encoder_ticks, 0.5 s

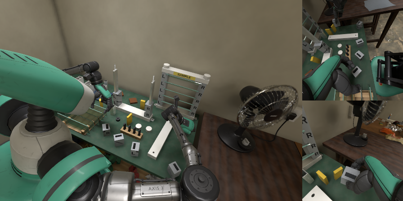R joints 111 55 -100 105 49 -83 128, 638 -262 110, 37 18 -91, 44 -90 0, 35, tips 15 22 125, 23 71 125, 6 71 125, -9 40 59, -21 39 53. L joints 81 61 -47 128 106 -92 22, 361 134 181, -45 4 -89, -56 76 32, 55, tips 15 -12 124, 23 -81 125, 7 -82 126, -10 -41 66, -21 -39 59. Torso joints 142. Base. Camera 54 -410 721, 65 45 -62, 63 -77 10
3315,2669,915,3248,2601,1101,3501,35,15,22,125,23,71,125,6,71,125,-9,40,59,-21,39,53,2968,2747,1517,3502,3259,1004,2295,55,15,-12,124,23,-81,125,7,-82,126,-10,-41,66,-21,-39,59,142,0,0,2048

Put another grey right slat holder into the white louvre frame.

3312,2785,936,3298,2640,1289,3246,20,19,60,109,21,49,118,5,52,117,-10,40,57,-21,41,52,2968,2746,1517,3502,3259,1003,2295,55,15,-11,124,23,-81,125,7,-81,126,-10,-40,66,-21,-39,59,142,0,0,2048
